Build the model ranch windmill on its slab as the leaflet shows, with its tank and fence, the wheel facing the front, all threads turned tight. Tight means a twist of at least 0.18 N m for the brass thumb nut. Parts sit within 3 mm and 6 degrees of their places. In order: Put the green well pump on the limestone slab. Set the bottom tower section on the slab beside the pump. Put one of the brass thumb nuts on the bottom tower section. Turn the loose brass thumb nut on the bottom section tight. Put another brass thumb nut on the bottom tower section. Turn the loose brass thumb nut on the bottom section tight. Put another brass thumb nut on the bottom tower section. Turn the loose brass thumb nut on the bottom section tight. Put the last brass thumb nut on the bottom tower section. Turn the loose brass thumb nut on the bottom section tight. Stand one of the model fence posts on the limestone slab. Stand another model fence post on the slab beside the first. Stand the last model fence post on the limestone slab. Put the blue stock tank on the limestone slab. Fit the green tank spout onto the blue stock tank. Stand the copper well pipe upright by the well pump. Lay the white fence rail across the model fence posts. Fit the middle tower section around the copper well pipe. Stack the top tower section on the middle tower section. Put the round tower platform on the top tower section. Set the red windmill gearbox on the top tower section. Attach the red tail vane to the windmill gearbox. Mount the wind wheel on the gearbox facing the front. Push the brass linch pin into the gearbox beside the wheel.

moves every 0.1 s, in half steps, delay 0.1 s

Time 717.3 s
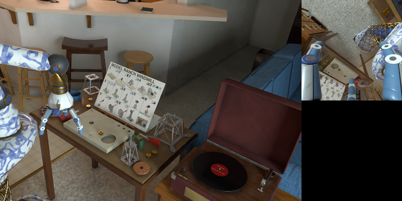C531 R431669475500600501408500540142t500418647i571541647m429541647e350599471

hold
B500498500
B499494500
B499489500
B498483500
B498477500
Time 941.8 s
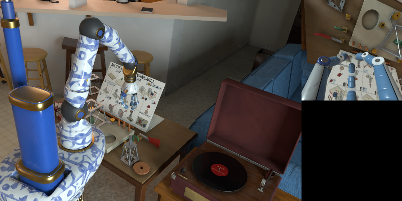C531 R491702574506600501432504573024t500480646i517510646m483510647e452589522

hold
hold
B500501500
B501506500
B502513500
B502522500
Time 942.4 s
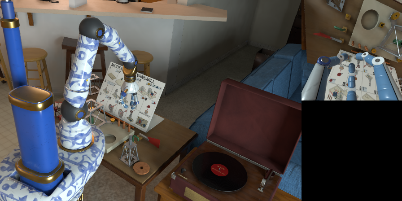C531 R490702575506600501432503573024t500480646i517510646m483510647e449589524

B503530500
B504537500
B505543500
B506548500
B507552500
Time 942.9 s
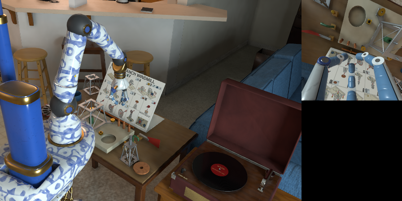C531 R474702584506600501432503573024t500480646i517510646m483510647e431589534

B507555500
B506556500
B506556500
B506554500
B506551499
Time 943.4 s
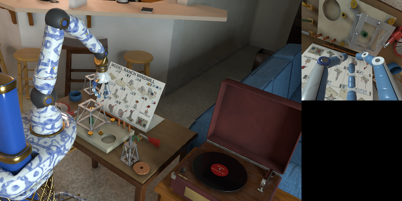C531 R447702599506600501432504573024t500480646i517510646m483510647e405589548

B506547499
B505542500
B504534500
B503526500
B502519500
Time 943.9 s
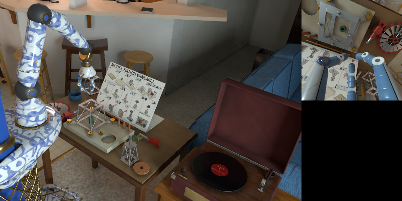C531 R429702609506600500432504573024t500480646i517510646m483510647e390589558

B501511500
hold
hold
hold
hold
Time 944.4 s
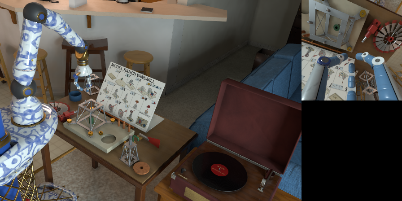C531 R425702612506600501432504573024t500480646i517510646m483510647e385589560

hold
hold
R488508519t500494500i505503500m495503500
R476516541t500488500i510505500m490506500
R464526560499500503500t500484500i514508500m486508500
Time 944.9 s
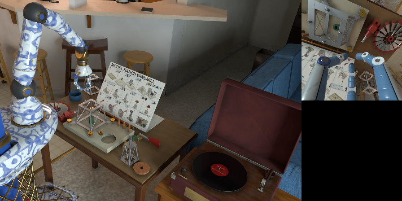C531 R423703614506600500432504573029t500477647i519511646m481511647e386590563

R457532571t500482500i516509500m484509500
R455536580t500482500i517510500m483510500
R454536582501498502500t500482500i517510500m483510500
R454540582502498503500
R455542580t500493500
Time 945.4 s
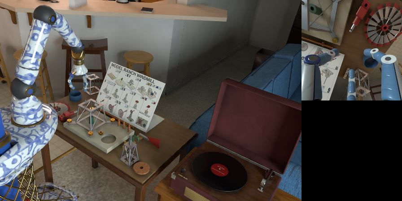C531 R412712635504600500431503573082t500450647i542524647m458524647e392597580

R457542578
R458542580501500502500
R459544577502502503500
R463546573
R469548557
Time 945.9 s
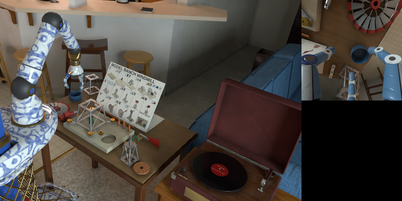C531 R401724657502600500432501573091t500446647i546527647m454527647e392610598

R480546540501500502500
R490542522
R497534507
R500518500503500501500
hold
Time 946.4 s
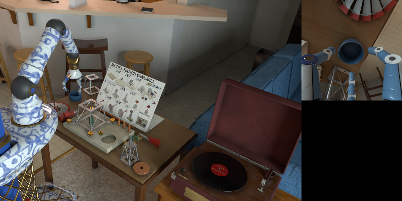C531 R397735664501600500432501573091t500446647i547527647m454527647e392618605

hold
hold
hold
R500516496
R500532493
R501534494
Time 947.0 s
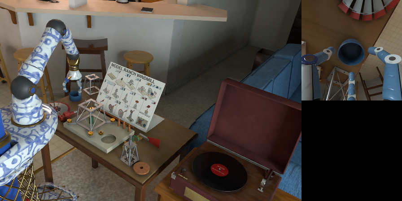C531 R397738664500600501432500573091t500446647i547527647m454527647e393619606

R501526497
R502514499
hold
hold
hold
